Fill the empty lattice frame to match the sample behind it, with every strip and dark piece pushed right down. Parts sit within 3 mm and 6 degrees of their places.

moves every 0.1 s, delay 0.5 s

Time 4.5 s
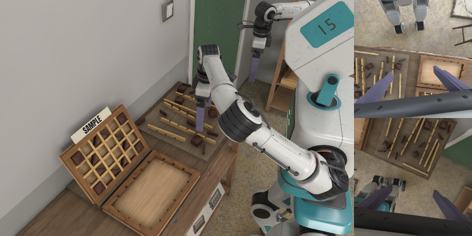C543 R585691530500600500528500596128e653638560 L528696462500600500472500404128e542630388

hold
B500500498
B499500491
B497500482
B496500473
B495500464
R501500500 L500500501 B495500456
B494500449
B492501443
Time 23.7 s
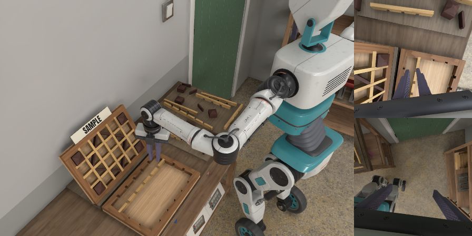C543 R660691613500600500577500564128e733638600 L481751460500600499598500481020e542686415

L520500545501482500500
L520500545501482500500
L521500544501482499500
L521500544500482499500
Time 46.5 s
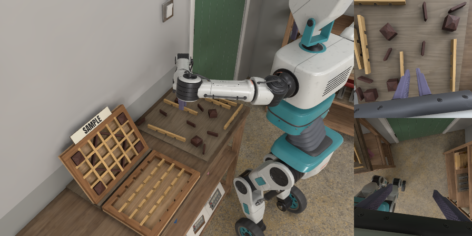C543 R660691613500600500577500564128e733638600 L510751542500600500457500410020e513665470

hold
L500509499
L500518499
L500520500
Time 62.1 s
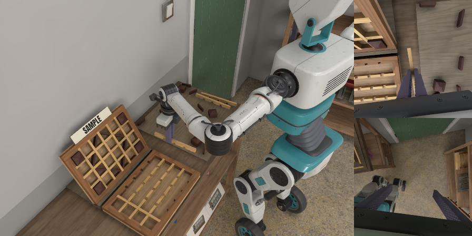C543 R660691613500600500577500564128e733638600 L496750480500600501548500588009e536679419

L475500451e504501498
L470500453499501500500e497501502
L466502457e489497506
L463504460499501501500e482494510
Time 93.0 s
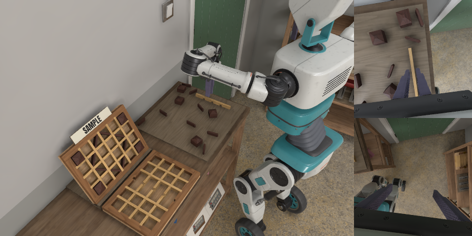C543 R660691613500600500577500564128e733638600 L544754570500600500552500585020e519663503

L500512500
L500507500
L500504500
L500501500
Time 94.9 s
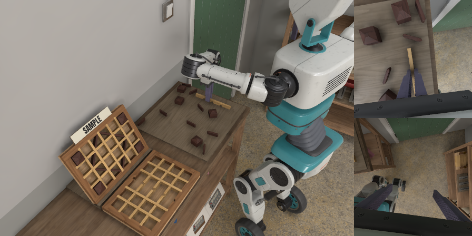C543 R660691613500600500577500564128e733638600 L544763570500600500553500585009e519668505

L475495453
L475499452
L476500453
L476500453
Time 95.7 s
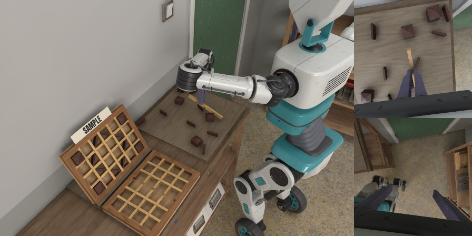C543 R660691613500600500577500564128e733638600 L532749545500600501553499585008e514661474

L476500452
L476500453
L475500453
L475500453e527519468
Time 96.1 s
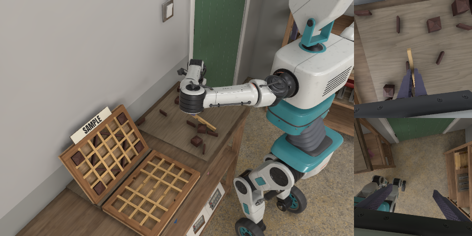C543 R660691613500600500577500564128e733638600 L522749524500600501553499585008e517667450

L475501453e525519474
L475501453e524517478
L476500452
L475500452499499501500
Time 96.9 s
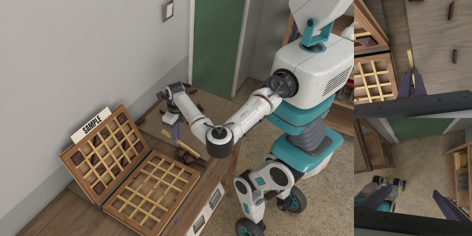C543 R660691613500600500577500564128e733638600 L501750482501600501553499585008e539683417

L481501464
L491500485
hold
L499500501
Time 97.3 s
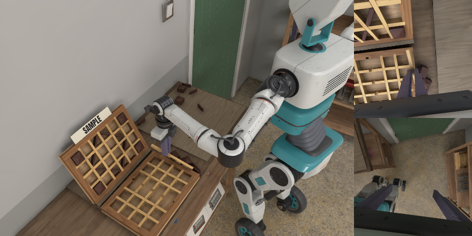C543 R660691613500600500577500564128e733638600 L490749461501600501551499586000e547686412

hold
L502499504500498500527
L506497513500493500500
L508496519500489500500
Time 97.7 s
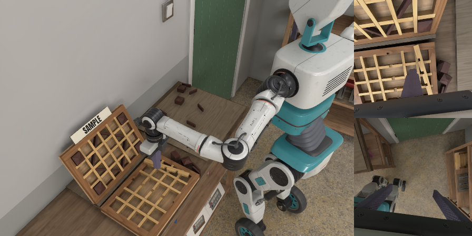C543 R660691613500600500577500564128e733638600 L483750446501600501552499585000e549687411

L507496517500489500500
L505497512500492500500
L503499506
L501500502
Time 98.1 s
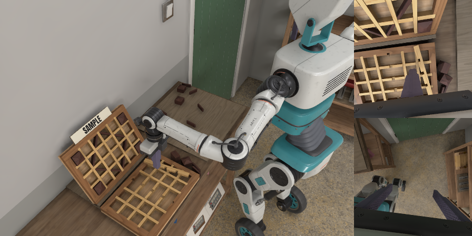C543 R660691613500600500577500564128e733638600 L483750447500600500551500586000e549687411

hold
hold
L500511500
L500521500e501503500
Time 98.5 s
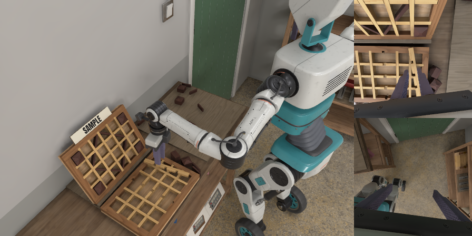C543 R660691613500600500577500564128e733638600 L486748454500600500538500592027e548686411

L500523500e501504500
L500520500
L500514499
L499507500
L500503500
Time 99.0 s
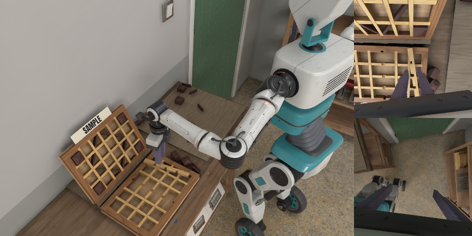C543 R660691613500600500577500564128e733638600 L486750455500600500538500593027e548686411

hold
L500500500
L500500500500500500473
hold
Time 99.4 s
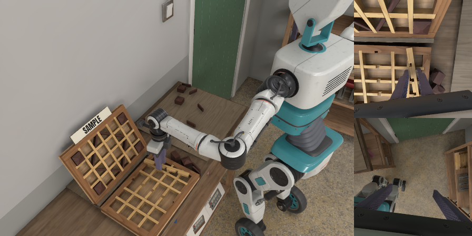C543 R660691613500600500577500564128e733638600 L486758454500600500538500593027e548687411

hold
hold
hold
hold
hold
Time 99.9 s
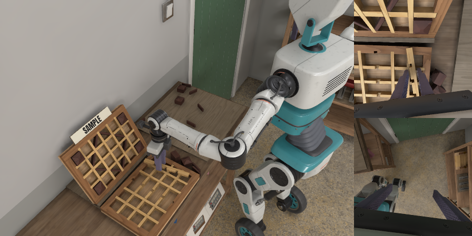C543 R660691613500600500577500564128e733638600 L486759454500600500538500593027e548687411

hold
L500490500
L501480502
L507476514500498500500
L513478527500496499500e493499505
L518484538500495499500e489499508
L521489545500494499500
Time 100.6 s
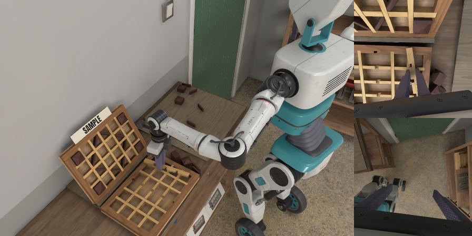C543 R660691613500600500577500564128e733638600 L486759454500600500538500593017e548687411

L523492547500493500500
L523492548501493500500
L523491548501493499500
L522491547501493499500
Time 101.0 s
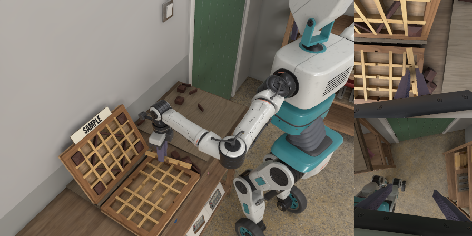C543 R660691613500600500577500564128e733638600 L489750460500600500535500594017e547686412

L522491547501494500500
L523490547500494500500
L523489547500493499500
L522489547501493499500
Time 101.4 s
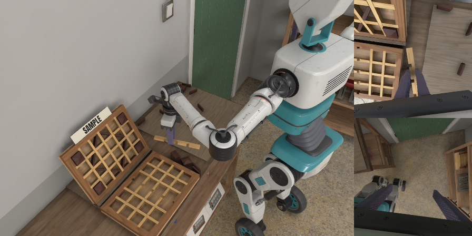C543 R660691613500600500577500564128e733638600 L498746481499600500526500597017e539682417

L522489547501493500500e481477540
L523488547501493500500e484474543
L522487547501494500500
L522488546501494499500
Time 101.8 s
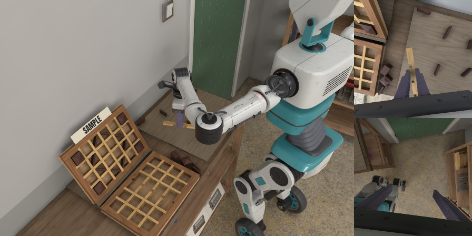C543 R660691613500600500577500564128e733638600 L508742502499600499516501599017e527674429

L522488547501493499500
L522488547501493500500
L523488547500494500500
L523487546500494500500
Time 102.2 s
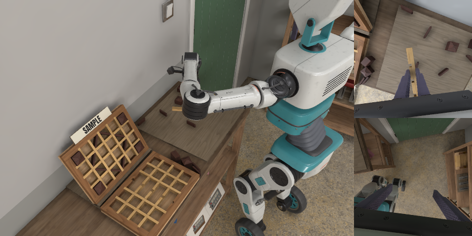C543 R660691613500600500577500564128e733638600 L517737522499600500505500600017e518664448

L522487546501494500500e509485547
L522487546501493500500
L522486546501493500500
L521487546501494500500
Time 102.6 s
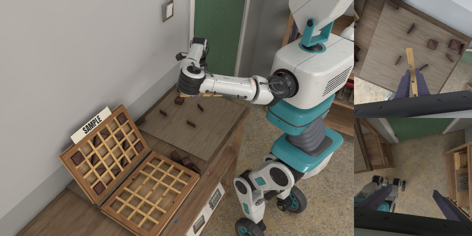C543 R660691613500600500577500564128e733638600 L527731543500600500495500600017e515656469

L519489541501495500500
L517490535501495500500
L512492526501496500500
L508494517501498500500
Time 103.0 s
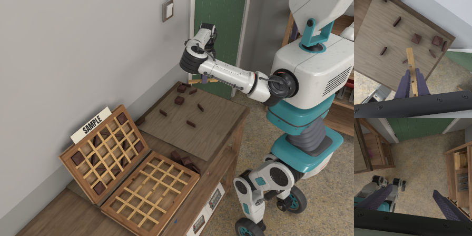C543 R660691613500600500577500564128e733638600 L536726563500600499485501599017e519649491

L504497508
hold
hold
hold
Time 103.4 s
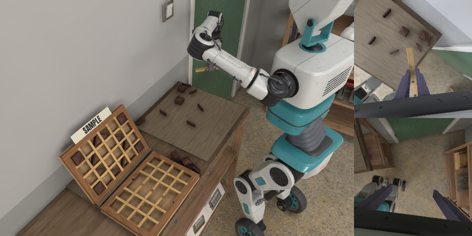C543 R660691613500600500577500564128e733638600 L545721582500600499477500597017e526647509

R499501500
R497504500498502502500
R492509499495505506500
R486515498492509510500
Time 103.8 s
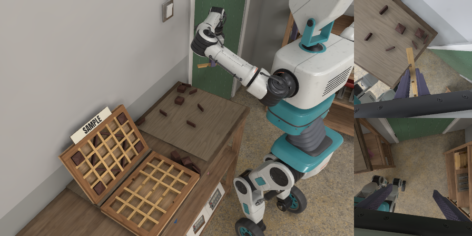C543 R660691613500600500577500564128e733638600 L547719586500600500475500597017e529647513

R479520497489513513500e509523505
R472523496485517516500e511529505
R466525494481520519500e511538506
R460525493478522520500e510546507
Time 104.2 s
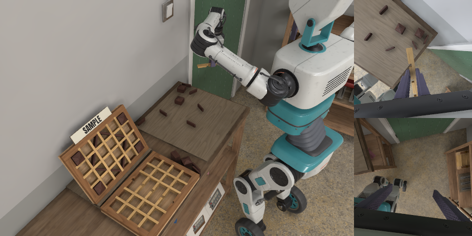C543 R659692613498600498578503562128e733639600 L547719586500600500475500597017e528647513

R455523492474524520500e508551506
R452520491470526520500e506554503
R449517491467527519500e502559501 Le500502500
R448512491465526517500e497561500
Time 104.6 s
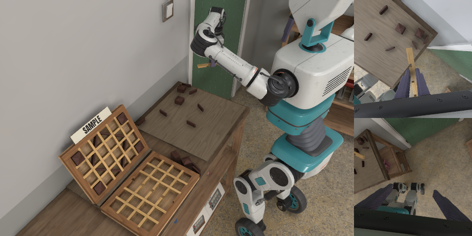C543 R649701611475595481586531540128e736649603 L547719586500600500475500597017e528647513

R450511492463525515500e494559496
R451508492463523513500 L500501500
R455507492463521511500
R460505492465518509500
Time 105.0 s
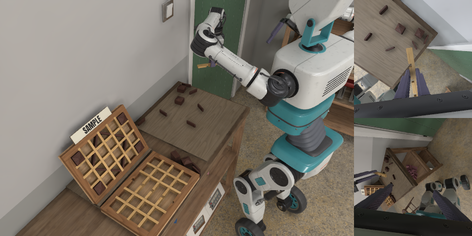C543 R629711607439570462578561488128e740669605 L547719586500600500475500597017e528647513

R466505491468515507500
R471504491472512506500
R476504492476509504500
R482503493481506503500
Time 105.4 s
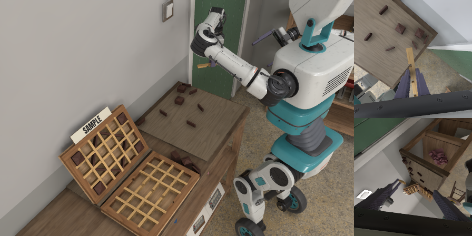C543 R608716603414532460551551431128e737695604 L547719586500600500475500597017e528647513

R488502495487504502500
R494501497494502501500
R498500499498501500500
hold
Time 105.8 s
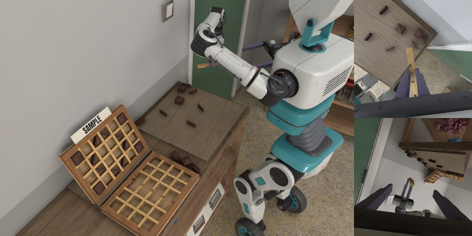C543 R594718599405507470530515406128e731713599 L547719586500600500475500597017e528647513

R500500500
hold
R496500499501500500460
R483500495501500500460
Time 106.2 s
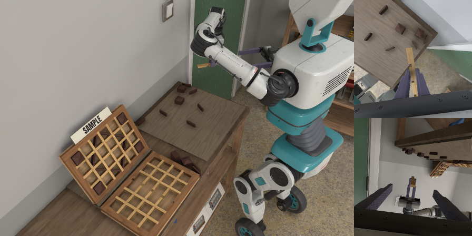C543 R589718597403500475525500403128e727720596 L547719586500600500475500597017e528647513

R471500493500500500460
R467499492500500500460
R470500493500500500460
R478500494500500500460
R485500497500500500461
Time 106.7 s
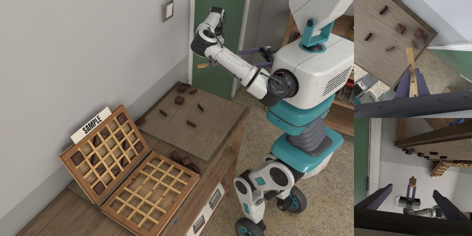C543 R588718597403500475525500403128e727720597 L547719586500600500475500597017e528647513

R492500499
R496500499
hold
hold
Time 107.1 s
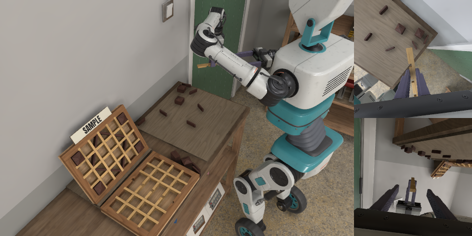C543 R575718593403500475525500403084e715723603 L547719586500600500475500597017e528647513

R500500500500500500460
R500500500500500500460
R500500500500500500477
hold
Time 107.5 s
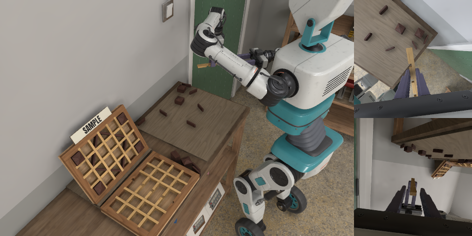C543 R571718592403500475525500403045e711723605 L547719586500600500475500597017e528647513

hold
hold
L500500500500500500517
hold
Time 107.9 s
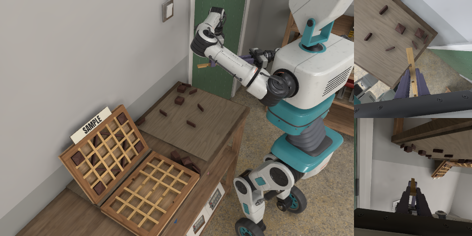C543 R571718592403500475525500403017e711723605 L547719586500600500475500597017e528647513

hold
hold
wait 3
L500501500
L500502500
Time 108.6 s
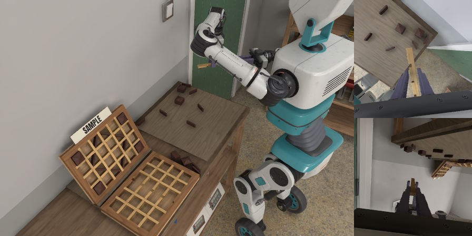C543 R571718592403500475525500403017e711723605 L547719586500600500475500597034e528647513

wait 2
R500500500517500504500
R500500500534500508500
R500500500540500510500
R500500500540500510500e499508492
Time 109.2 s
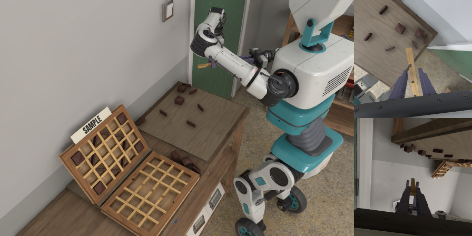C543 R571718592403500475525500403017e711723606 L547720586500600500475500597034e528647513

R500500500540500510500
R500500500540500510500
R500500500540500510500
R500500500540500510500
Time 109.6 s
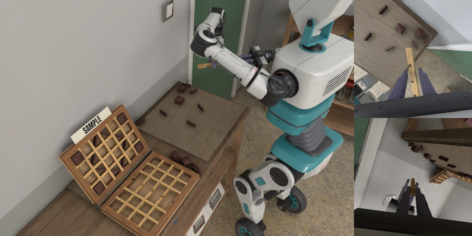C543 R571718592403500475524534409017e711725604 L547720586500600500475500597034e528647513

R500500500540500510500
R500500501537501509500
R500500500523501505500
R500500499508500502500
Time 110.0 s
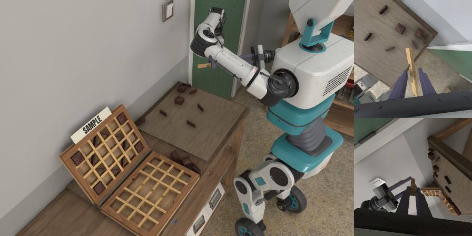C543 R571718592403500474514583445017e710729600 L547720586500600500475500597034e528647513

hold
hold
hold
L500500500500499500466
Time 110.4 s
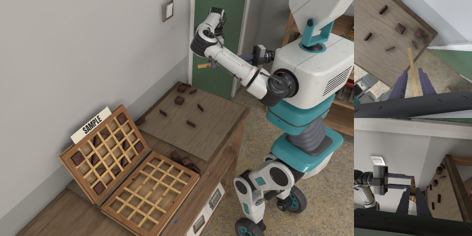C543 R571718592403500475501600498017e709733596 L547720586500600500475500597034e528647513

hold
hold
hold
hold
hold
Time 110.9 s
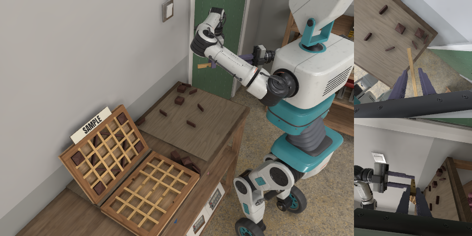C543 R571718592403500475500600501017e709733595 L547720586500600500475500597034e528647513

hold
hold
R500500500500500500528
hold
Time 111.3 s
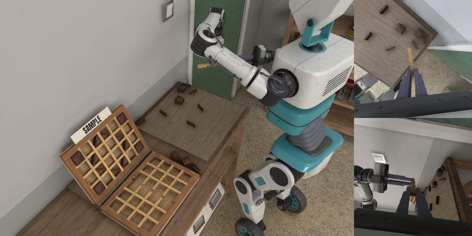C543 R571718592403500475500600501017e709733595 L547720586500600500474500597009e528647513

hold
hold
hold
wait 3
R504500501
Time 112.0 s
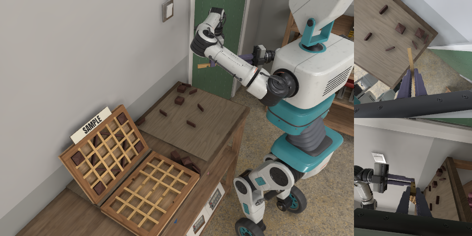C543 R571718592403500475500600501027e709733595 L547720586500600500475500597009e528647513

R510500502
R520500505
R531500508
R537500509
R538499509
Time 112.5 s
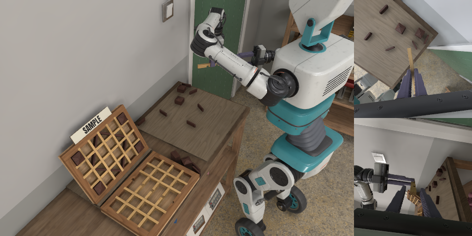C543 R571718592403500475500600500045e709733595 L547720586500600500474500597009e528647513

R530499507
R514500503
hold
hold
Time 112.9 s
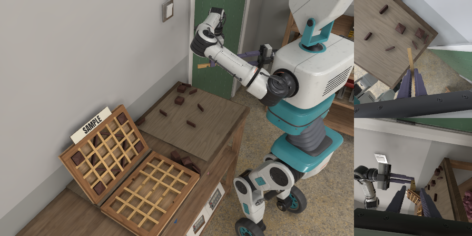C543 R582718595403500475500600501045e716731592 L547720586500600500474500597009e528647513

hold
L496502491500502500500
L491505480500503500500
L485507470500504500500
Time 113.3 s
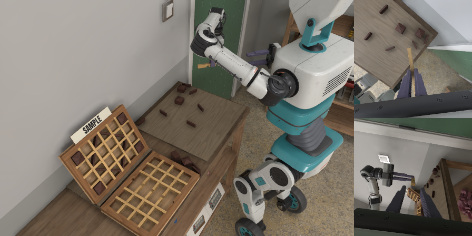C543 R592718598403500475500600501045e726728587 L547720586500600500474500597009e528647513

L482508463500506500500e483501464
L480510458500507500500e483502458
L478511454499507500500
L477511453499507499500
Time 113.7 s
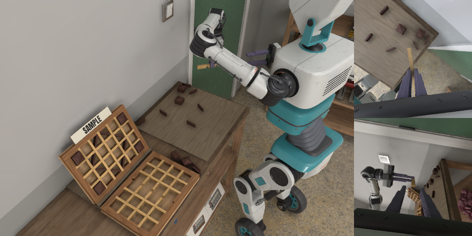C543 R592718598403500475500600500045e726729587 L546720584500600500476500597009e527647512

L478511453499507500500
L478511453499507500500
L477511453499507500500
L477511452499507500500
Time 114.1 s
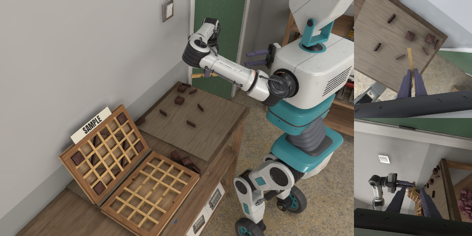C543 R592718598403500475500600500045e726729587 L538724567499600501485499599009e520648496

L478511452499507500500
L478510453499507500500
L477510453499507500500
L477510453499507500500
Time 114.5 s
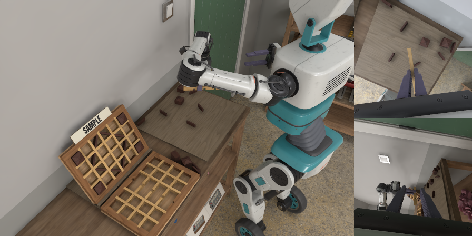C543 R592718598403500475500600501045e726729587 L528729546500600501496499600009e515654474

L477510453499507500500
L477510453499507501500
L477510453499507501500
L477510453499507500500
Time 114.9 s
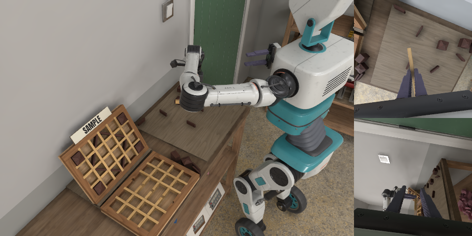C543 R591718598403500475500600501045e726729587 L519734525500600501507499600009e517662452

L477509452500507500500e525521472
L478508453500507501500e524522476
L478509453499507501500e523518479
L477509452499507500500e521514483
